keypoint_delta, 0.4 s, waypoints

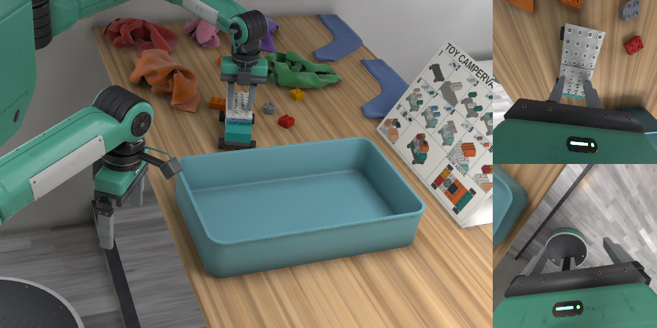R -129 798 948, 0 100 0, -28 0 -96, 110. L 78 923 1574, 1 100 -1, 100 -1 2, 39. Base. Camera 1025, 6 57 82, 99 -10 0

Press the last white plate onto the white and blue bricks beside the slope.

R500501499500499500500499500 L497524499503500501503501501 B500500500
